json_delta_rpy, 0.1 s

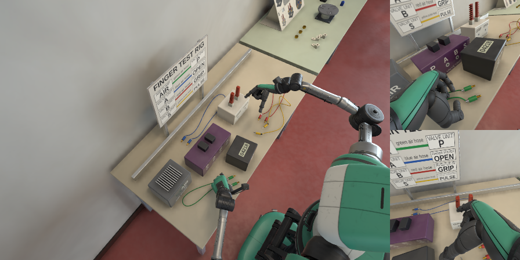R 553 -372 245, 17 61 -78, 90 -42 -13, 72, tips 15 -12 123, 16 105 124, 6 44 74, -10 40 67, -22 39 60. L 450 -6 67, -17 -36 -92, -89 45 -2, 11, tips 18 -28 107, 18 -65 108, 6 -43 74, -10 -40 66, -22 -39 60. Base. Camera 305 371 1185, 35 -40 -85, -80 -60 -5

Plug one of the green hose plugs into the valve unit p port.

{"left": {"position": {"x": -0.4, "y": 0.2, "z": -0.6}}}
